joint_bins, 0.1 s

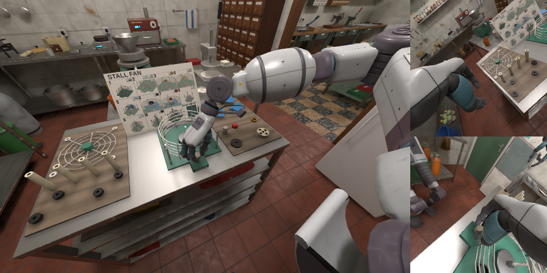R joints 143 69 -121 126 -60 52 123, 515 -203 70, 0 0 -100, -14 99 0, 16, tips 21 41 153, 30 76 154, 5 78 154. L joints 90 85 -35 116 93 -74 9, 619 438 284, 1 -1 -100, -93 38 -1, 18, tips 21 -31 153, 23 -84 155, 9 -54 93. Torso joints 364. Base. Head -33 45. Camera 225 -45 496, 60 -39 -70, -54 -84 0

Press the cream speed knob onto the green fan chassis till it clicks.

128 129 128 129 126 127 129 2 128 128 128 128 128 128 128 128 128 128 128 128 128 128 128 128 38 128 128 128 128 128 128 128 128 128 128 128 128 128 128 128
